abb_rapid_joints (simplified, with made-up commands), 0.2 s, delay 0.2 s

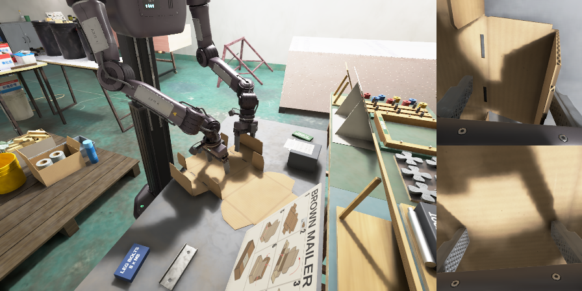R joints 22 5 -43 52 -43 -47 -9, 433 2 16, 1 22 -98, -100 5 0, 99. L joints -1 8 -6 75 -35 -57 35, 442 162 35, 16 -21 -96, 9 98 -19, 86. Torso joints 939. Base. Camera 951 -505 605, -59 58 -56, 70 71 0
T_ROB_R: MoveAbsJ [22.4,4.7,-43.3,51.7,-42.7,-47.3,-9.2], v10, fine, tool0;
T_ROB_R: g_MoveTo 99.0;
T_ROB_L: MoveAbsJ [-0.8,8.0,-5.9,74.6,-35.2,-56.6,35.1], v10, fine, tool0;
T_ROB_L: g_MoveTo 85.8;
Set_torso [939.0];
Set_base [0.0,0.0,0.0];

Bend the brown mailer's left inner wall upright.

T_ROB_R: MoveAbsJ [22.7,4.2,-43.9,49.5,-41.2,-45.5,-10.5], v50, fine, tool0;
T_ROB_L: MoveAbsJ [-7.6,9.8,-8.0,85.3,-32.9,-50.5,35.5], v300, fine, tool0;
T_ROB_L: g_MoveTo 84.2;
Set_torso [937.9];
Set_base [0.0,-0.1,0.0];
